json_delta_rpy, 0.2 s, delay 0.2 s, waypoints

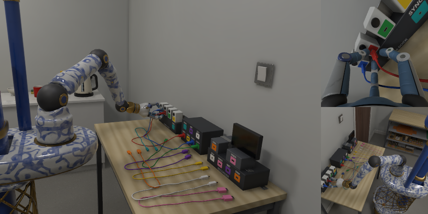R 662 330 83, 97 -1 -25, -25 0 -97, 28, tips 0 -21 147, 19 11 146, -19 11 147. Base. Camera 59 -1050 547, 38 88 -27, 92 -39 4

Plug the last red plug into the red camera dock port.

{"arm": {"position": {"x": 0.2, "y": -0.4, "z": 0.0}, "rotation": {"roll": 0.0, "pitch": 0.0, "yaw": 0.9}, "grip": 0.09, "thumb": {"thumb_x": 0.0, "thumb_y": 8.1, "thumb_z": 0.0}, "index": {"index_x": -6.5, "index_y": -3.6, "index_z": 0.4}, "middle": {"middle_x": 7.2, "middle_y": -4.1, "middle_z": -0.1}}, "base": {"forward": 0.1, "left": 0.0, "turn_left": 0.0}}
